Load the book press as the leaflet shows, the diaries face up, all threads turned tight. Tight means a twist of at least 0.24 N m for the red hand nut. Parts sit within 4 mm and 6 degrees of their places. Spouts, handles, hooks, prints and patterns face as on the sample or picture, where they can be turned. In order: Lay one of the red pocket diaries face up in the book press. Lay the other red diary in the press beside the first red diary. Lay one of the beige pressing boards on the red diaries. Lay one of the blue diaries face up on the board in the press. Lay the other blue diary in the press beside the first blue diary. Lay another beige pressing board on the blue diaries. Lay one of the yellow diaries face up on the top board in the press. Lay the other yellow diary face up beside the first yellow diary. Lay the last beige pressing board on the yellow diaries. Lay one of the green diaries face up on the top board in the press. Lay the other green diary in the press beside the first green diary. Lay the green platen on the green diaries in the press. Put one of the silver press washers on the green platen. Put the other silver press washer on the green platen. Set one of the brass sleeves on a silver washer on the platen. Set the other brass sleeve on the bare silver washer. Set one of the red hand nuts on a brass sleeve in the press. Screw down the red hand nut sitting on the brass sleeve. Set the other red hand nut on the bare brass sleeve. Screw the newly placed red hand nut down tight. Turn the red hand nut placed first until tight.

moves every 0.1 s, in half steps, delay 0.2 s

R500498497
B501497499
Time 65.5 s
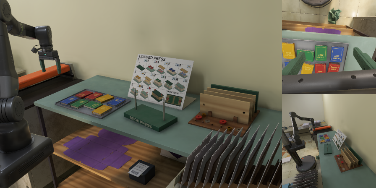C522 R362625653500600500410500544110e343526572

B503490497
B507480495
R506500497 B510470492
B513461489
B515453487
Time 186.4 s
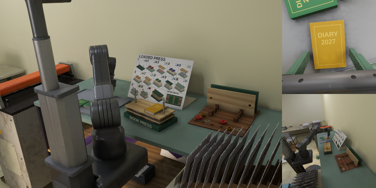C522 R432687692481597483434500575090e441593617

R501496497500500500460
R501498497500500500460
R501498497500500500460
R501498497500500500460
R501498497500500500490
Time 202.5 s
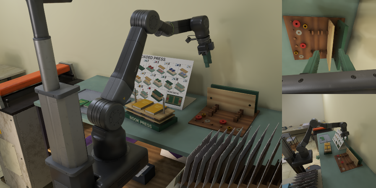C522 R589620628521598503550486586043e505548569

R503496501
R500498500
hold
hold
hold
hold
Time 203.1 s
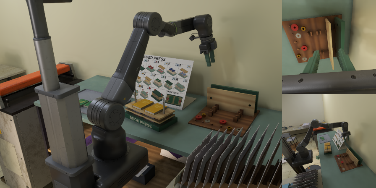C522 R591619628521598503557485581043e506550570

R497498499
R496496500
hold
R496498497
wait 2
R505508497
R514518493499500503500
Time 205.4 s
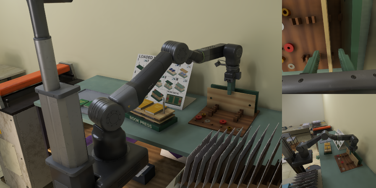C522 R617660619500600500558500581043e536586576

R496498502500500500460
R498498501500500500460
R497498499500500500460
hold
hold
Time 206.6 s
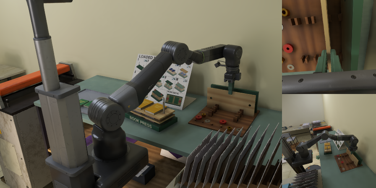C522 R617661619500600500558500581008e536586577

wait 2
R497486499
R497470499
R495446498502500499500
R489430494504500498500
R464436479508502498500
R437454465513502500500
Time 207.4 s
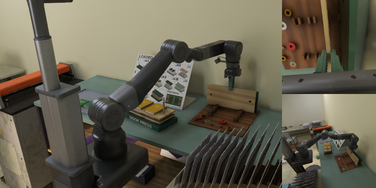C522 R616651618500600501558499581008e534581575

R419464459519504498500
R411472460524508495500
R405476467528510494500
R405480476529510491500
R410482483528512489500
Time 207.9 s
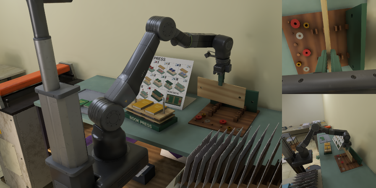C522 R595642609505598521562480576008e515549559

R414482487529512486500
R417482493528512485500
R420484495527514483500
R424484498527514483500
R425484500526514481500
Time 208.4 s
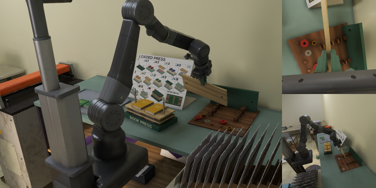C522 R572638606523586545566452558008e492532545

R424486503526514479500
R422486503526514479500
R422484503526512479500
R420482504525512477500
R418482503524512476500
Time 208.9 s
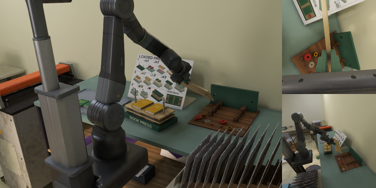C522 R551634607545566560560428535008e475525535

R413482503521510475500
R410478502520508473500
R408478501520508471500
R407478499518504467500
R405476496515502466500
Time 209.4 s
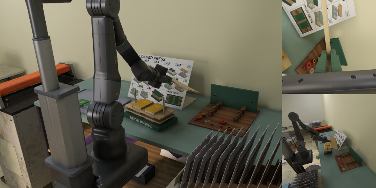C522 R530630607563543565544411515008e465523532

R406474493512500465500
R410474492511498466500
R419476492510496469500
R431478490507496472500
R450482493506496480500
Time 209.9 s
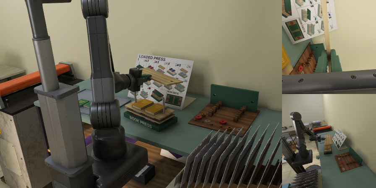C522 R504624605573513567514401504008e456525541

R469488495505498487500
R487494500503498492500
hold
hold
R502498499
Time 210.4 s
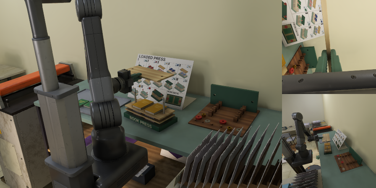C522 R494621603572500569500400500008e448527548

hold
hold
R503500501502502499500
hold
R503500501
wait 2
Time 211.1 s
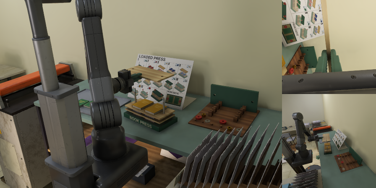C522 R494621604573500569500400500008e448527550

hold
R501508497e501508497
R501522497e501524497
R500536500e500538500
R500546500e497546512
R502552499e494550520
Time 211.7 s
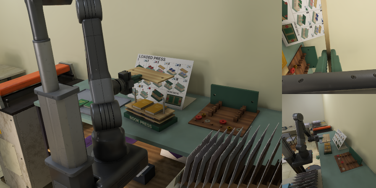C522 R494624604573500569500400500008e448532550

R502550499e496548515
R500544500e499544503
R501540497e501542497
R501536497e503538488
R502524499e507526472
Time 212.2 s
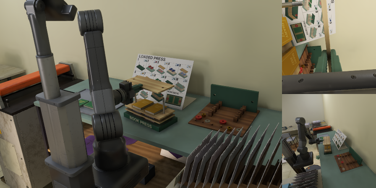C522 R494637604573500569500400500008e447543553

Re506510480
R501498497
hold
hold
hold
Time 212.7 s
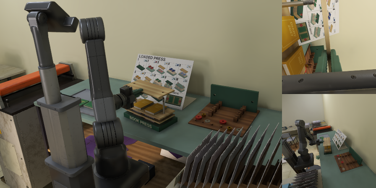C522 R495642604573500569500400500008e449549548

hold
R499504498
R501508497
R502508499
R502508499500498500500
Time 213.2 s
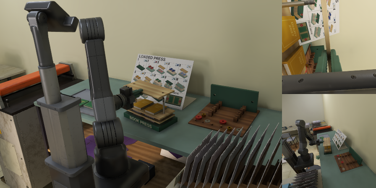C522 R494643603573500569500400500008e448550551

R501510497
R500510496
R501510497502500499500
R501510497
R501510497
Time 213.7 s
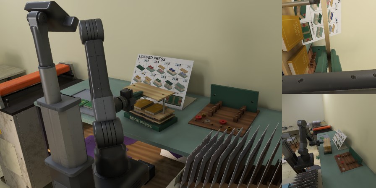C522 R495646603572500570500400500008e446552557

R502510499
R502510499
R500508500
hold
hold
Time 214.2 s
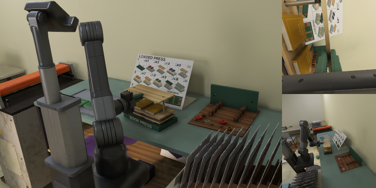C522 R495649603572500570500400500008e444555563

R501498497
hold
hold
R501498497
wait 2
R501512497
R501526497
R500544500
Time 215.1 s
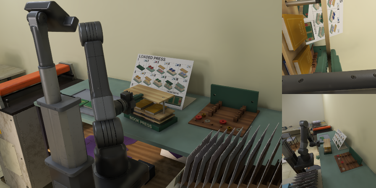C522 R495650603572500569500400500008e444557565

R500556500
R500554500
R501542497
R503532496
R501524497500500500510
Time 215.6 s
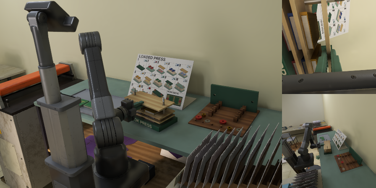C522 R494663603572500570500400500008e437575589

R501514497500500500505
hold
hold
R502510499
hold
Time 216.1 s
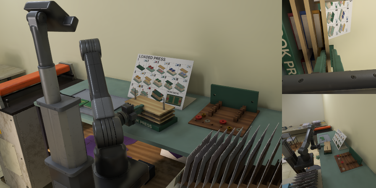C522 R494666603572498570498400499013e435580594

hold
hold
hold
R500504500
R498502501
R496502502
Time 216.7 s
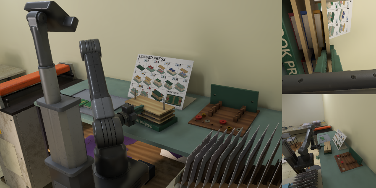C522 R494666603572498570498400499010e435580594

R494504501
R493506499
R493504494
hold
hold
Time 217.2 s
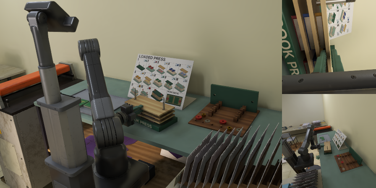C522 R493667603572499570500400500013e433580593

hold
R494500492497500504500
R486500484493500508500
R473498480488500512500
R464496484485498516540
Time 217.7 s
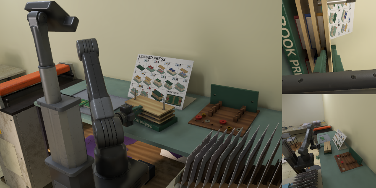C522 R491667601572503570503400502013e431577590

R462496500493492523540
R466498518504488531540
R470498530507486534540
R471498531507486534540
R468498531507486534540
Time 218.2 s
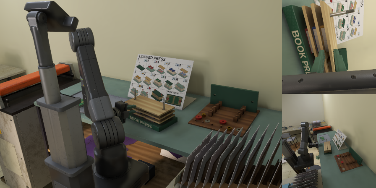C522 R481666603563522575525404507042e433560568

R466498531505486533530
R466498531503486534500
R464500532501486535500
R463500533500484533500
R461500534498484534500
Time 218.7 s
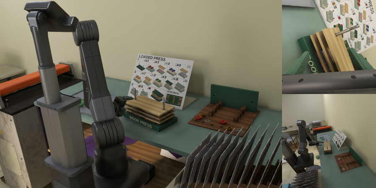C522 R472666612543536583554416508090e442551553

R461500534494484534500
R460500537491482533500
R458502537489482529500
R455502536487482528500
R453504537482482528500
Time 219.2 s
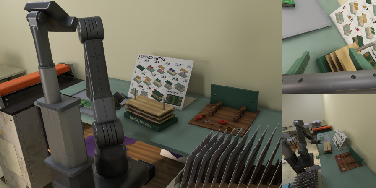C522 R460667623516550585575437523090e449548543

R453504537479482525500
R454504535477482522500
R454504535475480518500
R453504536472480515500
R454504535470482512500
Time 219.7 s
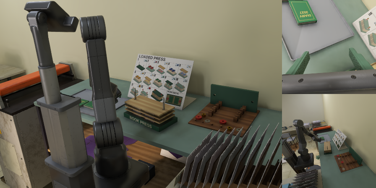C522 R447668633489567573580462547090e451547543

R455504532468482506500
R457504531469482504500
R459506530469484499500
R461506529467484496500
R462506531467486491500
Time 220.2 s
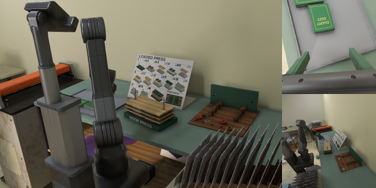C522 R436669642475583550573482566090e450550550

R463506530468488488500
R463506530469488486500
R466504531471490480500
R466504531472492478500
R466504531474494477500
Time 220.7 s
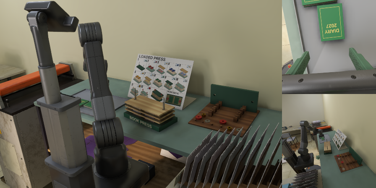C522 R425671652484597516563498578090e441559568

R468504535476496473500
R466504536479498470500
R463504539483502468500
R462506542486504469500
R464516537485504478500
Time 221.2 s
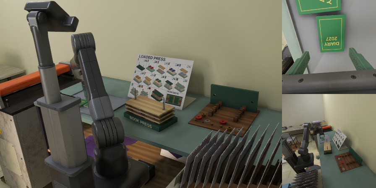C522 R415673662510599494560499580090e427574585

R470530530486504489500
R483534517
R497530504498500501500
R503516496
R503504496
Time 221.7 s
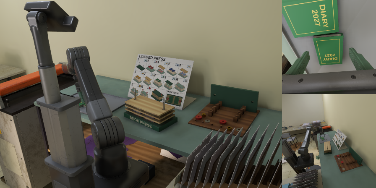C522 R408679669520597484562500578090e419588595

R501498497500500500500
hold
R501500497
R505510496
R507524492
R509530491
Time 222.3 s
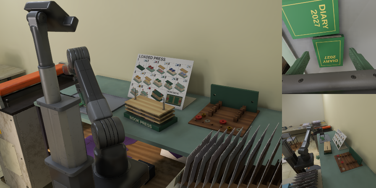C522 R409681669520597484562500578090e419589596

R507528492
R505518496
hold
hold
R501498497500500500460
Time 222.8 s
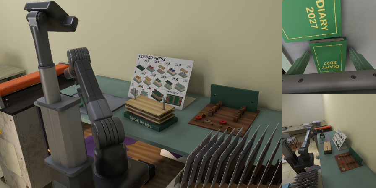C522 R410688668520597484562500578090e419591597

R501498497500500500460
R501498497500500500460
hold
R499498498500500500460
R499498498500500500490
R501498497500500500490
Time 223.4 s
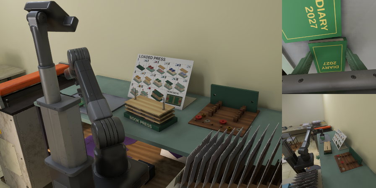C522 R410688668520597484562500578073e419591597

R501498497500500500490
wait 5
R501484497
R503468496
R507448490500496500500
R514436478500492500500
R532442450500484500500
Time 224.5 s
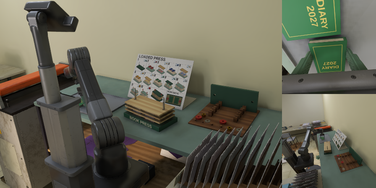C522 R411685668520597484562500578073e420589596

R549456426500474500500
R558466416500470500500
R559470415500468500500
R561470418500468500500
R565470421500468500500
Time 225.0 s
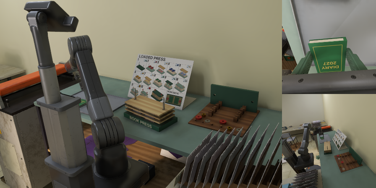C522 R422671651523597489544500590073e429567577

R567470422499468498500
R570470423499466498500
R572470427500466500500
R573470430500468500500
R577470433499466498500
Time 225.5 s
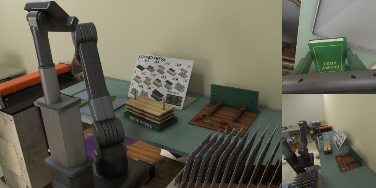C522 R440664630525597497513500599073e441552555

R579472437499466498500
R583472441500466500500
R587470446500466500500
R590470451499464498500
R591472455499464498500
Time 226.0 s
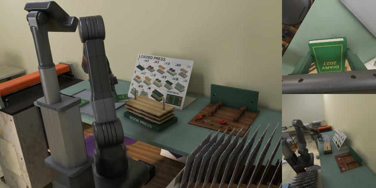C522 R462656613525597505480500598073e453545532

R592474461499466498500
R596474468499466498500
R595476477499468498500
R593478485499470498500
R584480491499474498500
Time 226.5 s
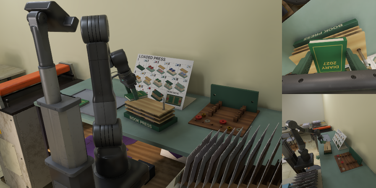C522 R488649602522597513449500586073e458544517

R573482496500478500500
R555488500500484500500
R536492501499488498500
R516496501
R504498500
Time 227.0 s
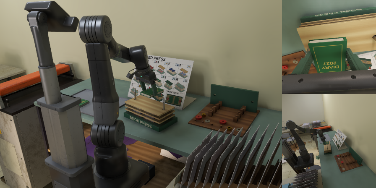C522 R507645600518597517432500573073e458544518

hold
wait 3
R498500501
hold
hold
R500500500
